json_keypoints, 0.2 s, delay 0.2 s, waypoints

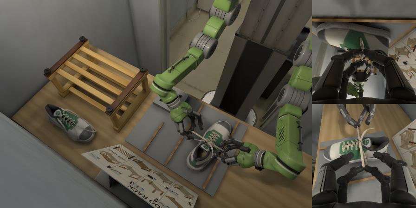R 507 -49 124, 12 71 -69, 99 -16 0, 46, tips 19 -31 146, 18 31 146, -18 7 143, -18 -7 143. L 511 90 127, 1 -74 -67, 100 1 0, 0, tips 18 3 143, 18 -9 144, -18 -8 147, -18 31 147. Base. Camera 878 60 1024, -38 -31 -87, -57 82 -4
{"right": {"points": [492.8, -134.2, 207.5, 474.9, -43.5, 124.3, 539.6, -54.1, 124.5], "thumb": [18.5, -31.0, 146.5], "index": [18.4, 30.6, 146.2], "middle": [-18.4, 6.7, 142.6], "ring": [-18.4, -7.2, 142.9]}, "left": {"points": [509.7, 179.0, 207.8, 520.6, 90.5, 126.8, 500.6, 90.3, 126.8], "thumb": [18.1, 3.5, 143.3], "index": [18.4, -8.5, 144.1], "middle": [-18.4, -7.9, 146.8], "ring": [-18.4, 31.0, 146.5]}, "base": [0.0, 0.0, 0.000]}

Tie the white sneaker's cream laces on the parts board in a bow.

{"right": {"points": [492.1, -134.8, 208.3, 474.0, -44.5, 124.6, 538.9, -55.3, 124.8], "thumb": [18.5, -30.7, 146.4], "index": [18.4, 30.3, 146.1], "middle": [-18.4, -3.5, 137.3], "ring": [-18.4, 3.4, 137.8]}, "left": {"points": [508.9, 178.9, 208.0, 519.8, 90.7, 126.8, 499.8, 90.4, 126.8], "thumb": [18.2, -3.8, 139.6], "index": [18.4, 3.8, 137.6], "middle": [-18.4, -7.2, 146.0], "ring": [-18.4, 31.3, 146.4]}, "base": [-0.2, 0.3, 0.000]}
